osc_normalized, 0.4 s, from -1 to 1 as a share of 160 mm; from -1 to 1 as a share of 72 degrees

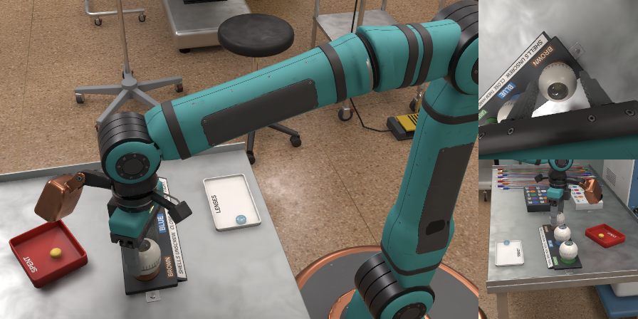R 564 -168 921, 0 1 -100, 76 65 0, 67. Camera 807 457 1655, -45 -64 -63, -82 57 1

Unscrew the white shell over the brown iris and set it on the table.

[0.000, -0.003, 0.001, -0.003, 0.002, -0.001, 0.12]
